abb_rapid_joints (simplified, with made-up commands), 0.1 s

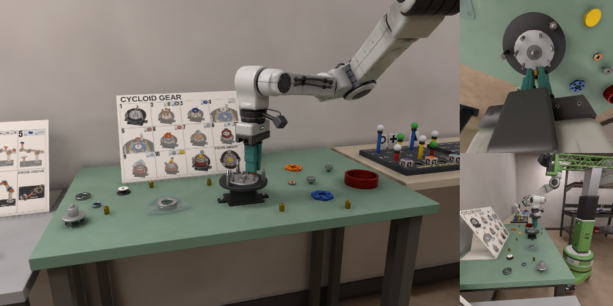R joints 16 59 -111 131 54 -96 77, 563 283 103, 0 0 -100, 66 -75 -1, 12. Torso joints 535. Base. Camera -263 546 389, 93 -23 -28, -24 -97 -1
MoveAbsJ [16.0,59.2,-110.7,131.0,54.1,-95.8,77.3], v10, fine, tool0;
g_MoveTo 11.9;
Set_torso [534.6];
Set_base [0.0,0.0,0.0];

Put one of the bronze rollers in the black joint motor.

MoveAbsJ [15.9,58.9,-111.3,130.3,53.4,-95.6,77.4], v40, fine, tool0;
g_MoveTo 0.4;
Set_base [0.1,-0.1,0.0];
